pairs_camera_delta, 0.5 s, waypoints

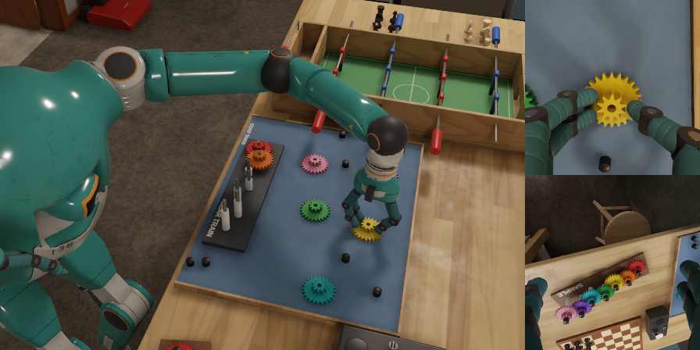R -333 187 814, 26 61 75, 37 -78 51, 126, tips 0 -75 146, 12 74 147, -12 74 147. L 218 98 1215, -2 71 70, 85 37 -36, 29, tips 0 23 145, 12 -22 147, -12 -23 146. Base. Camera 952, 0 -72 -70

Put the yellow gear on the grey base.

L: position x=+0 y=+0 z=+0 grip=-22 thumb thumb_x=+0 thumb_y=-7 thumb_z=+0 index index_x=+0 index_y=+6 index_z=-1 middle middle_x=+0 middle_y=+4 middle_z=+0 | base forward=+0 left=+0 turn_left=+0.0
